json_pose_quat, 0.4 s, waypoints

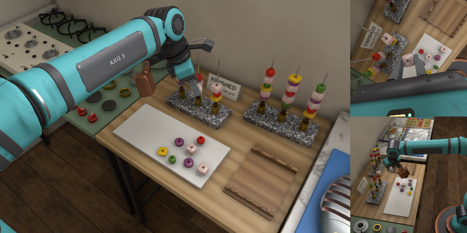R 653 -66 208, 22 -28 -93, -77 -63 0, 28. Camera 120 -371 737, 55 41 -73, 54 -84 -6
{"arm": {"position": [0.653, -0.066, 0.208], "rotation": [0.078, 0.889, -0.421, 0.163], "gripper": 0.028}}

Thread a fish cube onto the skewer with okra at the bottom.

{"arm": {"position": [0.728, -0.016, 0.293], "rotation": [0.034, 0.966, -0.183, 0.179], "gripper": 0.027}}
